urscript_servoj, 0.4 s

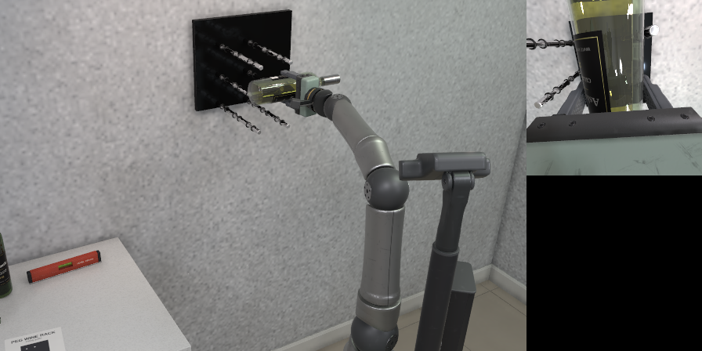R joints 127 1 60 86 80 26 10, 362 -513 583, 75 -66 -1, 1 -1 100, 74. Torso joints 502. Base. Camera 111 1227 1179, 16 -88 -45, -98 -19 2
servoj([2.2114, 0.0113, 1.0480, 1.4951, 1.3984, 0.4554, 0.1781])
rq_move(83)
set_torso([0.502])
set_base([0.000, 0.000, 0.0000])

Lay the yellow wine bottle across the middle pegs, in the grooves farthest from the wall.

servoj([1.9072, 0.2207, 0.9678, 1.3085, 0.9365, 0.2930, 0.4654])
rq_move(128)
